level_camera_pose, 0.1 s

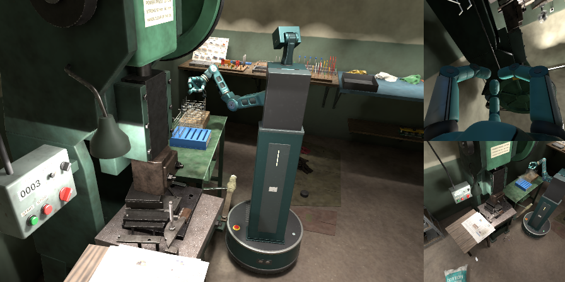R -116 615 1806, -43 9 -90, 53 -78 -34, 16, tips 0 -16 137, 14 8 136, -14 8 136. Base. Camera 1754, 1 47 88, 100 -3 0
R471654701457509410553422466016t500500500i500500500m500500500 B500500500

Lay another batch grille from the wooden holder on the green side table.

R471654702457509410553422467016t500499500m501500500 B530500499
